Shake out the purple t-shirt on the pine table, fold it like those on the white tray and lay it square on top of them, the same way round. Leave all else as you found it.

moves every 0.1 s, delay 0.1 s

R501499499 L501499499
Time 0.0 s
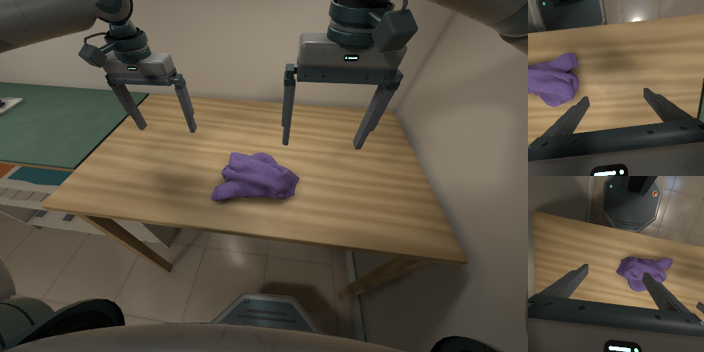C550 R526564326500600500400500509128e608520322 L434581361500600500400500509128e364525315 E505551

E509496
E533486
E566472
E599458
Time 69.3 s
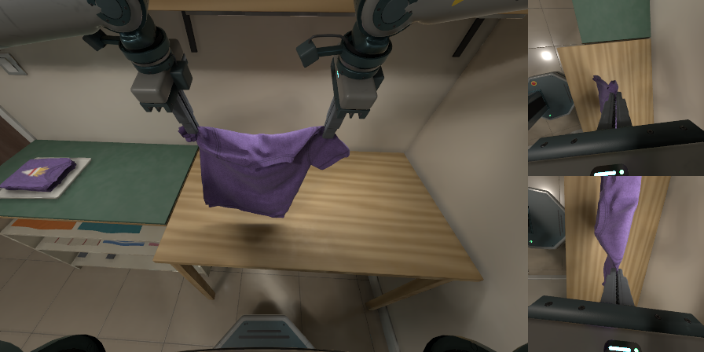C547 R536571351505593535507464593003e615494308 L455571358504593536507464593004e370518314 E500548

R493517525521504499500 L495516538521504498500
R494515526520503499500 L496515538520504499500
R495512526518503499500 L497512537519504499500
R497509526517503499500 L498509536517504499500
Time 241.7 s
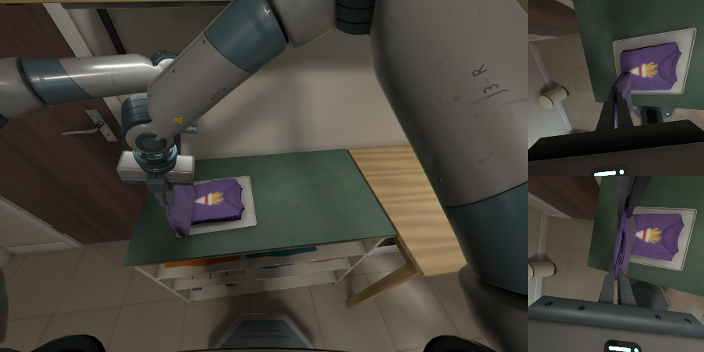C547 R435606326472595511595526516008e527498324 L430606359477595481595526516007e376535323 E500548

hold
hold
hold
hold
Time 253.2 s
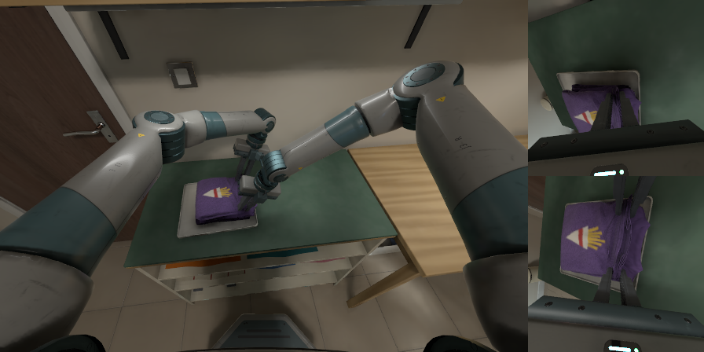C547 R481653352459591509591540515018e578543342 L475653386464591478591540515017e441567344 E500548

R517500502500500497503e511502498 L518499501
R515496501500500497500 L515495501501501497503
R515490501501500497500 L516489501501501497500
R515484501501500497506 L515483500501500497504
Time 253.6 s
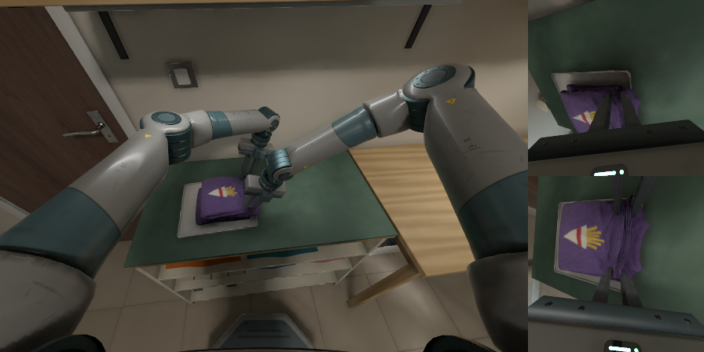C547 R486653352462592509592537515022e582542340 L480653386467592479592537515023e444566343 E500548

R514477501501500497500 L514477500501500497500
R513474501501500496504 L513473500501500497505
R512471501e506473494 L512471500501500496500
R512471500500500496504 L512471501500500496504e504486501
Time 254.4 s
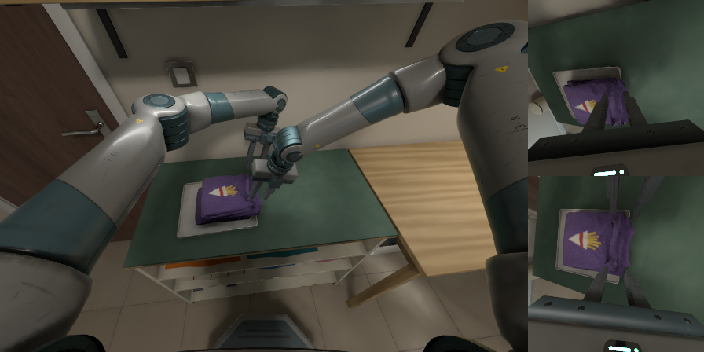C547 R494637353468594510594530515039e586527336 L488637387473594480594530515036e444557344 E500548

R505484500500500498500 L505483499
R503488500 L503488499
L501493499500500499500
hold
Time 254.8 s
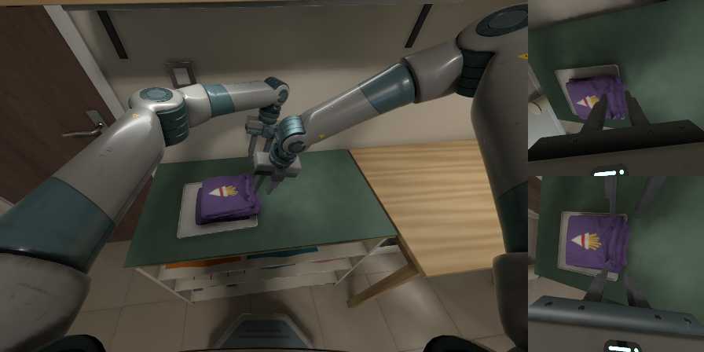C547 R496631353470595511595528515039e588522335 L491631387475595480595528515040e444554344 E500548

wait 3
R500499498
hold
L499499498
hold
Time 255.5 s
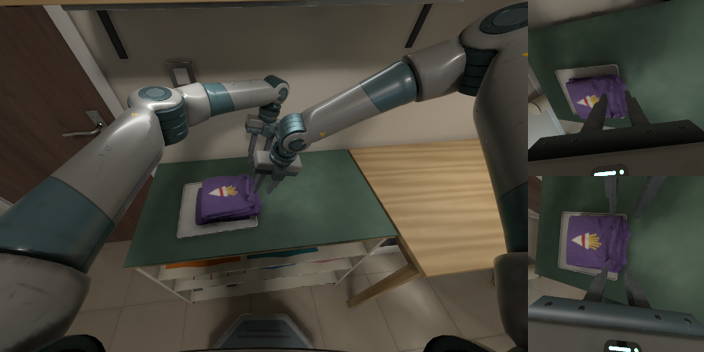C547 R496630353470595511595528515039e588522335 L491630387476595480595528515040e444554344 E500548

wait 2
L498499498500499500500
R500499499500499499503 L496499498500498499500
R501499499501497499500 L493499497500497498500
R501499500501495499500 L491500496500495497500
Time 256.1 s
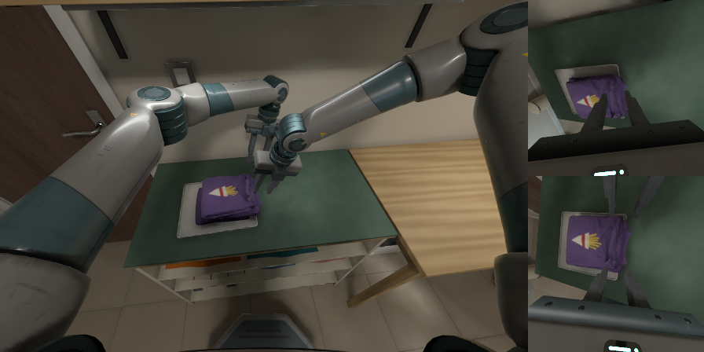C547 R496630353471595511595528516042e588522335 L490630387476595480595527517040e442554344 E500548

R502500500501494499500 L488500494500493497500
R503500500500493499500 L485499494500491496503
R503499499500492498500 L483499493499490495500
R503499499500491498503 L481499493499489494500
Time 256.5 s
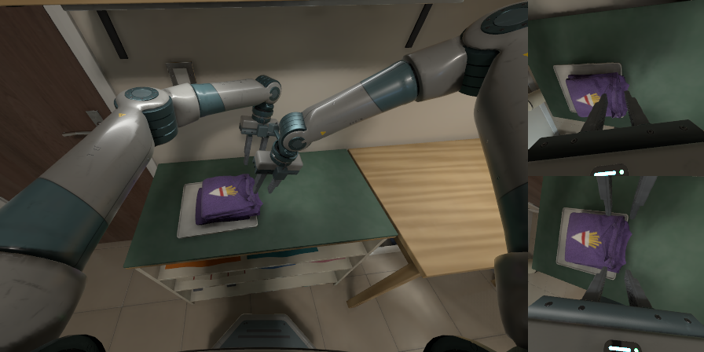C547 R497630354471595509594526523042e589522334 L486630386482596478594524524043e433554344 E500548

R502499499501491498500 L479499492499488494500e466502497
R502499499501490498500 L478499492499487494500
R502499499501490498500 L478499492499486493500
R502500499501490498500 L478499491499486493504
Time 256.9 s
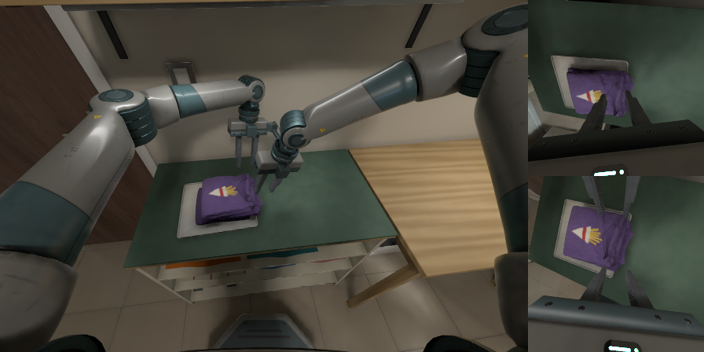C547 R498630354472596507591524533045e589523334 L479631384491597475591518537043e420555343 E500548

R501500500501490498500 L478499491499485492500
R499500500501489498504 L478498491499485492500
R498499500502488498500 L479499491499485492500
R497499501502487498500 L480499491499486493503
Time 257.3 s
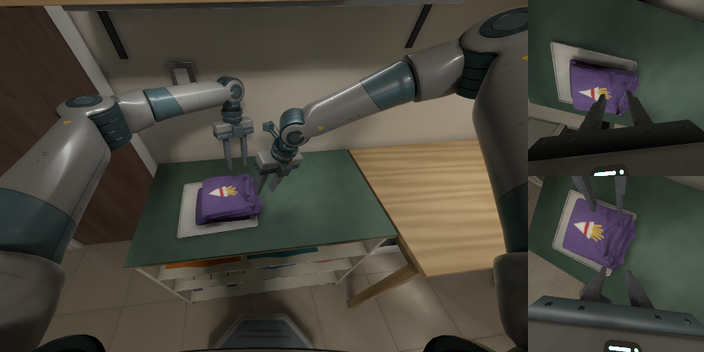C547 R498631354474596504587522545049e588524335 L472630381505596474585510552047e406557339 E500548

R496499502502486498500e492505503 L482499491499486493500
R495500503502485498505e491505503 L484499492499486493500e469505486
R494500503502484498500e490506504 L486499492499485494500
R494499504502483498503e491506504 L487499492499484495505
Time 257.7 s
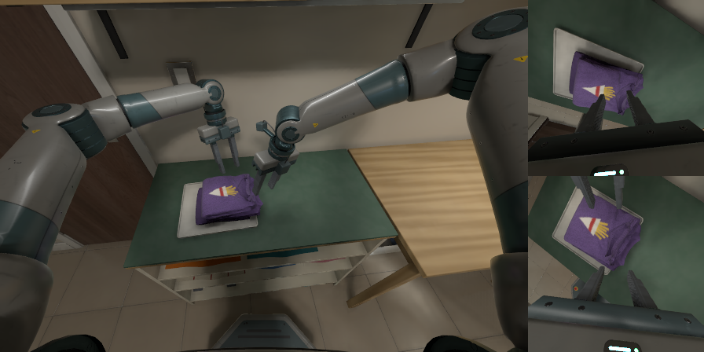C547 R497630355476597502579518559054e586524336 L466630379517595475575504566050e394558334 E500548

R493499504503482498500 L488500491499483496500
R492500505503482498503 L489501490499482496504
R492501505503481497500 L489502490499480495500
R491501505503481497503 L488503490499479495504
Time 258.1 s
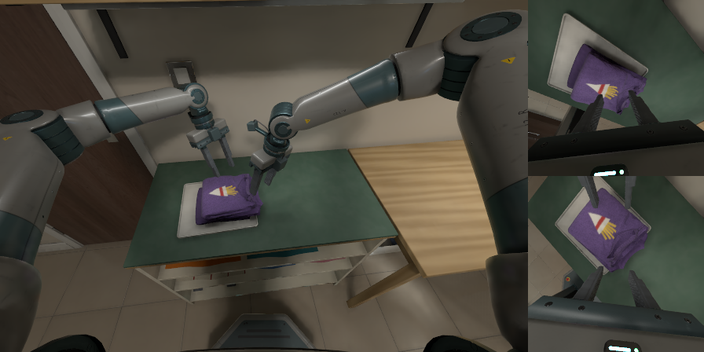C547 R495630357478598500565515575060e582526337 L462631376526594478561501579059e383560329 E500548

R490500506503481497500 L488503489499478495500
R490500506503481498503 L488503489499478495504
R491500506503481498500 L489504488499478495500
R490500506503481498500 L490504489499478495504e473506477
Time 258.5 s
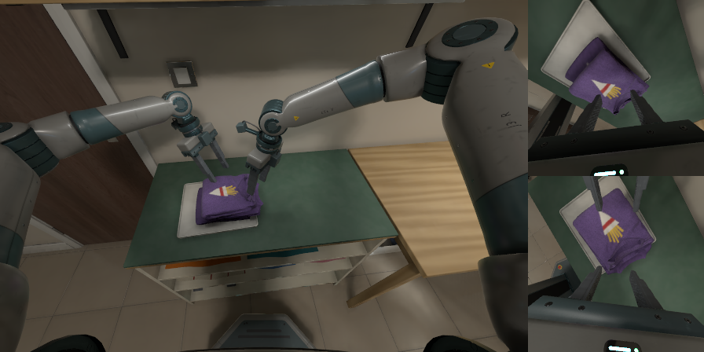C547 R491631359481598499547510588066e578528339 L458632373536592486539499592067e373562321 E500548

R490500506503481497500 L490505488499479495500e474504477
R490501507503482497504 L491506489499479495503e475505476
R490501506502483498500 L492506489499480495500e477505477
R490501506502484498500 L493506490499481495503
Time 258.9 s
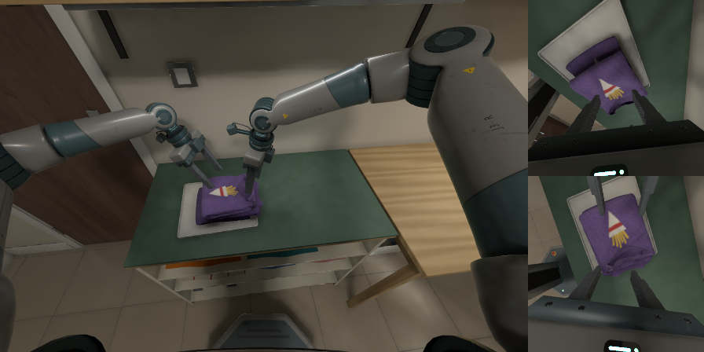C547 R488632362485599498527506596070e572530340 L454634370544590495514499599074e363564313 E500548

R490501505502485498500 L493507490499483496500
R490501505502485498503 L494507490499484497500
R491501505502487498500 L495507491500487497500
R491501504502488499500 L497507492500489497503
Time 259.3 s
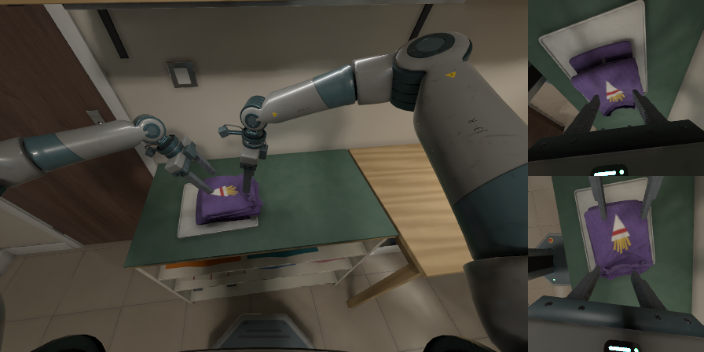C547 R484632364488599497509504599073e567533341 L452637367548588503494500600077e357565306 E500548

R491501503502490499500 L498508493500492498500
R492501503502491499500 L499508494500495499500
R492503502502492499500 L500510495500497500500
R492505502501493499500 L501512496
